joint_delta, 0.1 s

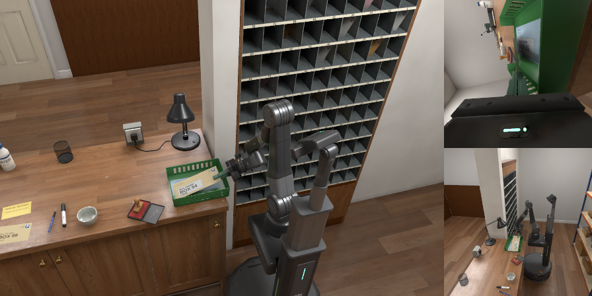R joints -11 23 121 87 69 -51, 299 255 78, 0 95 -32, 0 -32 -95, 0. Torso joints 421. Camera -921 558 1385, 72 -20 -66, -26 -96 0

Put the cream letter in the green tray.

R497497500498495505512
